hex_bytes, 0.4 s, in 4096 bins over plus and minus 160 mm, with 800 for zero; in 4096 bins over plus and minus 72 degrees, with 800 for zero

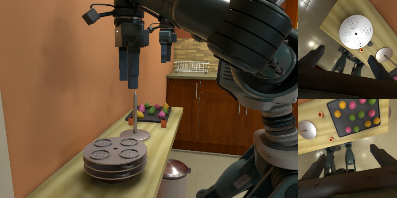R 79 44 1055, 0 100 0, 25 0 97, 110. L -49 69 536, -2 100 1, -27 -1 96, 110. Base. Camera 1188, 0 21 98, 100 -1 0

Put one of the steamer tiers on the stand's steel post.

7DD9277FF80080080000080080080080080080000082F930800
